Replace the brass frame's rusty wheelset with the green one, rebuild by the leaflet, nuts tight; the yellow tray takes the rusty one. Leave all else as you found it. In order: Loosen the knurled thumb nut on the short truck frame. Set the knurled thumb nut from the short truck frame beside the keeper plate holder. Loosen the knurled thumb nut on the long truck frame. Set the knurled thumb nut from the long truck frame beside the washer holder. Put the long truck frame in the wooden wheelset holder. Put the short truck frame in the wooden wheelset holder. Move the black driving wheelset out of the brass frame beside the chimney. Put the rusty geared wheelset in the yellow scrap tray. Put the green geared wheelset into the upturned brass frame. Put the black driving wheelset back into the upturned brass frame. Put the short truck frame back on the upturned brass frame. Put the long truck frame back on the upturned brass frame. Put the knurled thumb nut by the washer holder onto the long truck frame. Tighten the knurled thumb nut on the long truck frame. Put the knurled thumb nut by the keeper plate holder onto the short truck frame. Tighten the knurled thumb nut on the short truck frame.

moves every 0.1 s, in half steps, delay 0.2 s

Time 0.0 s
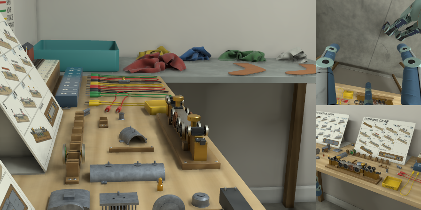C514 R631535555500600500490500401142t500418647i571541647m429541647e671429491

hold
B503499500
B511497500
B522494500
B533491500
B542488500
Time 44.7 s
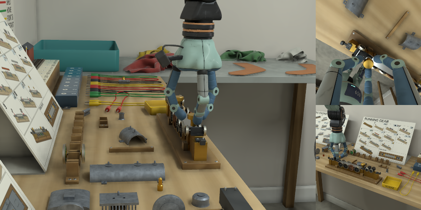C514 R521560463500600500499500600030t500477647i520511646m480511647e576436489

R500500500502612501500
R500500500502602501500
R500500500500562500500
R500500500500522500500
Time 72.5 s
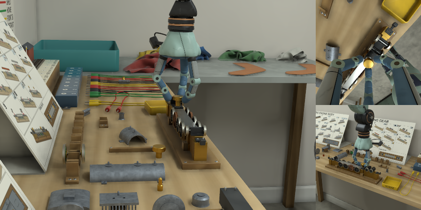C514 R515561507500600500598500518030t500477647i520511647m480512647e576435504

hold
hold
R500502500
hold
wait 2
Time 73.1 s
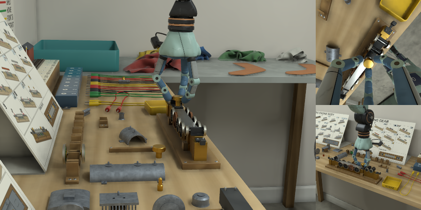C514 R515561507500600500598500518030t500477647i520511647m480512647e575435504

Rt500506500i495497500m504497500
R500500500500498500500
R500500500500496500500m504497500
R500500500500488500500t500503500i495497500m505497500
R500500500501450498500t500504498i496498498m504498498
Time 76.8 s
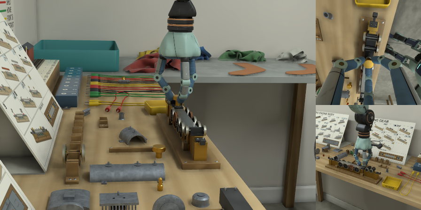C514 R515561507501600500597499475019t500483646i516508646m485509646e575436504

hold
hold
R500496500
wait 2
Rt500508497i490493495m510494495
R500496500500502500500t500503499i496498499m503498499
R500498500500504500500t500499500i501501500m499501500
R500498500500512500500t500497500i503502500m497502500
R500498500500548500500t500495499i504502499m496502499
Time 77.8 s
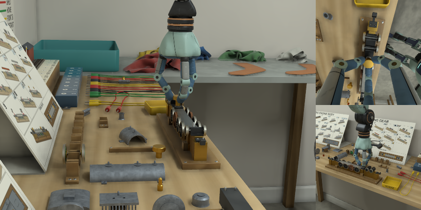C514 R515560507501600500596499474021t500482647i517509647m484510647e575436504

R500500500500588500500
R501500498500606500500m498501500
R501500498500610500500t500499500i501501500
R500500500500610500500
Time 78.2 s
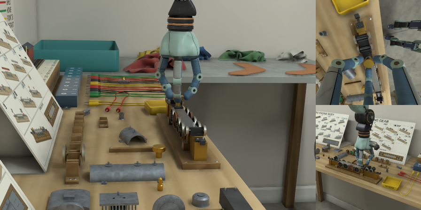C514 R515560506500600500568500426029t500477646i520511646m481512646e576435504

R500502500500610500500m499500500
R500502500500610500500
R500500500500612500500
R500500500500610500500
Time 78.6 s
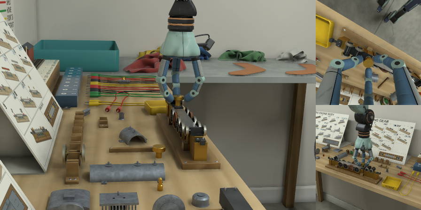C514 R515560506500600500491500400030t500477646i520511646m480512646e576435504

R500500500500608500500
R500500500500610500500
R500500500500608500500
R500500500500612500500
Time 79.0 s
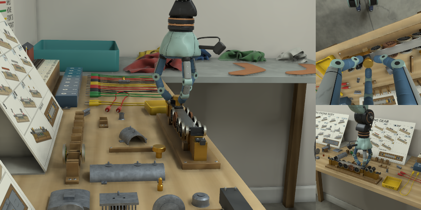C514 R515560506500600500421500439030t500477646i520511646m480512646e576435504

R500500500498612499500
R500500500500610500500
R500500500500608500500
R500500500500610500500
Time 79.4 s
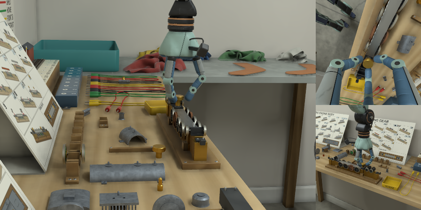C514 R515560506500600500402500519030t500477646i520511646m480512646e575435504

R500500500500610500500
R500500500500610500500
R500500500500610500500
R500500500500612500500
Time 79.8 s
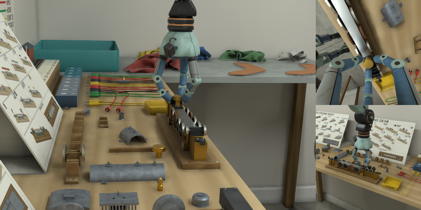C514 R515560506500600500447500585030t500477646i520511646m480512646e575435504

R500500500500608500500
R500500500500608500500
R500500500500612500500
R500500500500612500500
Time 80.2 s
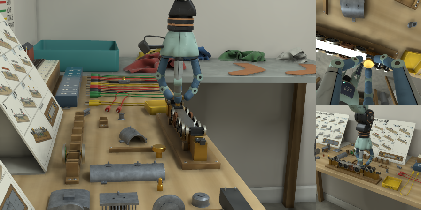C514 R515560506500600500527500596030t500477646i520511646m480512646e575435504

R500500500501610498500
R500500500501608498500
R500500500502602501500
R500500500502562501500
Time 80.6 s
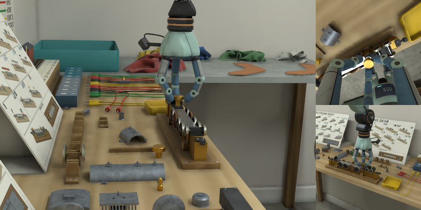C514 R515560506501600500590499544030t500477646i520511646m480512646e575436504

R500500500500522500500
hold
hold
hold
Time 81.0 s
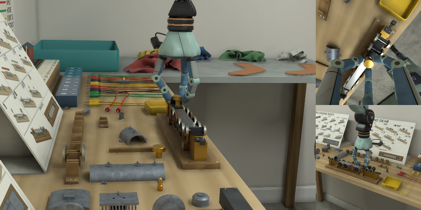C514 R515561506501600500599499517030t500477646i520511646m480512646e575436504

hold
R500502500
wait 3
Rt500504500i496498500m504498500
R500500500500498500500
R500500500500496500500m504498500
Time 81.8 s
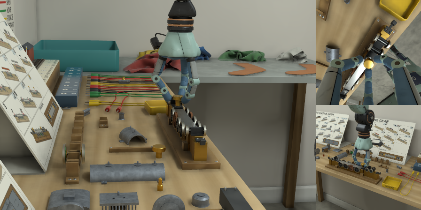C514 R515561506501600500599499517030t500477646i520511646m480512646e575436504

R500500500500488500500t500504500i496498500m504498500
R500500500500450500500i500501500m504497500
R500500500500412500500t500501501m500499500
R500500500500396500500t500502498i495496497m505498497
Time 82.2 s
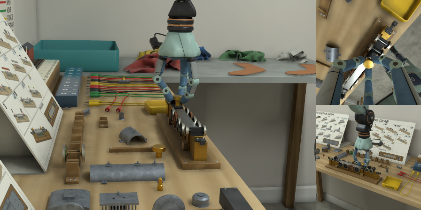C514 R515561507501600500596499527022t500481646i517510647m483510647e575436504

R502500501499390502500t500507496i489492494m511496494
R502500501499390502500t500510495i486490493m516494492
R500498500500390500500m515495493
R500498500500392500500
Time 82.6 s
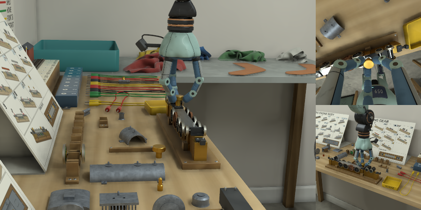C514 R515561506500600500548500588020t500482646i516510646m483508646e575435504

R500498500500392500500m514496494
R500498500500390500500
R500498500498390499500
R499498502498392499500
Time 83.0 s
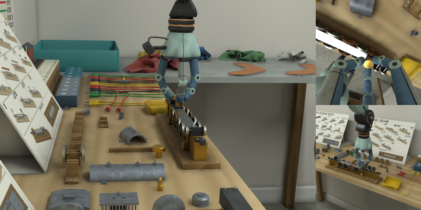C514 R515561506500600500468500595019t500483646i516509646m484508646e575435504

R500498500500390500500
R500498500500392500500
R500498500500390500500i488491493m515497493
R500498500500390500500
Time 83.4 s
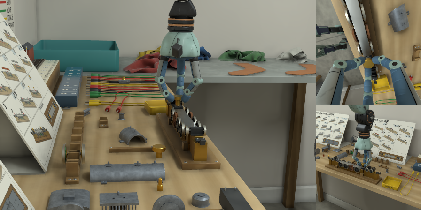C514 R515561507501600500409501541019t500483646i515509646m484508646e575436504

R500498500500390500500
R500498500500388500500
R500498500500390500500
R501498498500392500500
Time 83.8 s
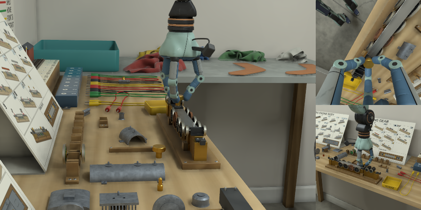C514 R515561507501600500409501459019t500483646i516509646m484509646e575436504

R501498498500392500500
R500498500500392500500
R501498498500388500500
R501498498500388500500
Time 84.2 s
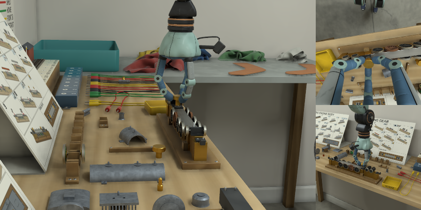C514 R515561507500600500468500405019t500483646i516509646m484509646e575435504

R500498500500390500500
R502498501500392500500
R502498501500390500500
R502498501500392500500
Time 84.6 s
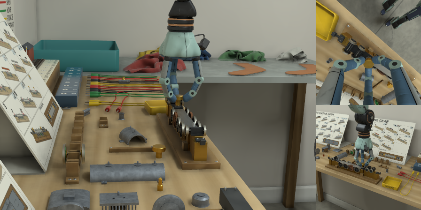C514 R515561507500600500549500413019t500483646i516509646m485509646e575435504

R502498501500398500500
R502498501500436500500
hold
hold
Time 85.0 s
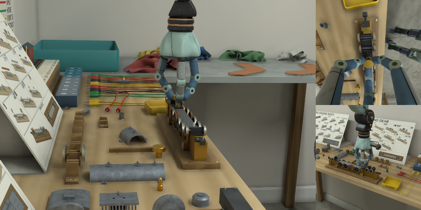C514 R515561507500600500596500471019t500483646i516509646m485509646e575435504

R502498501500500500500
hold
Rt500507497i491493496m511497496
R502498501500502500500t500502499i497498499m504499499
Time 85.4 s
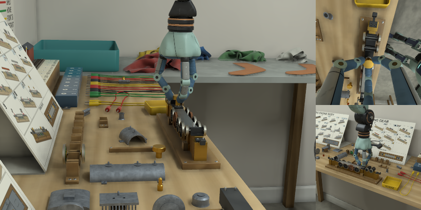C514 R515561506500600500597500475019t500482646i516509646m485509646e575435504

R502498501500504500500t500499500i501501500m499501500
R502500501500506500500t500497500i503502500m497502500
R500500500500512500500t500497500
R500500500500550500500
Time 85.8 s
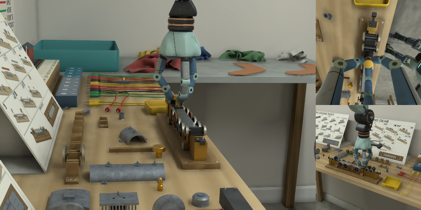C514 R515560507500600500596500473023t500480646i517510646m483510647e576435504

R500500500500588500500m499501500
R500500500500606500500t500499500i501501500m499501500
R500500500500610500500t500499500m498501500
R500500500500612500500
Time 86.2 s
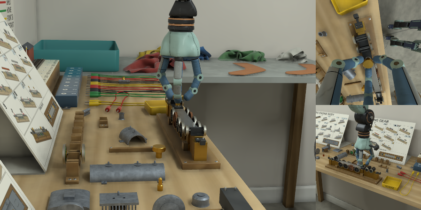C514 R515560507500600500568500426027t500478646i519511646m481511646e576435504

R500500500501610498500t500499500
R500500500501608498500i501500500
R500500500500610500500
R500500500500610500500
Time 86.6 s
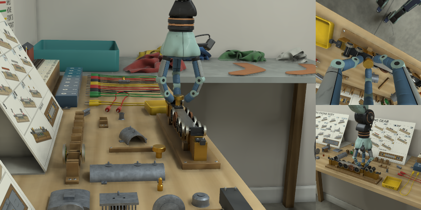C514 R515560507501600500491500400030t500477646i520512646m480512646e575435504

R500500500500610500500
R500500500500610500500
R500500500500608500500
R500500500500610500500
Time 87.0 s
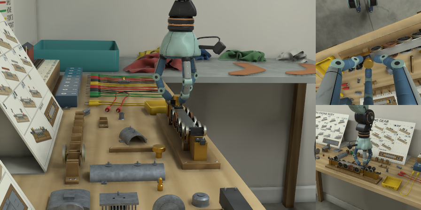C514 R515560507501600500420500440030t500477646i520512647m480512646e575435504

R500500500500608500500
R500500500500612500500
R500500500500610500500
R500500500500610500500
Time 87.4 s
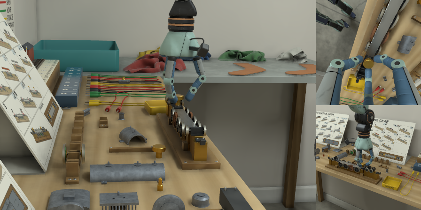C514 R515561507500600500402501519030t500477646i520512647m480512646e575435504

R500500500500612500500
R500500500500610500500
R500500500500610500500
R500500500500610500500
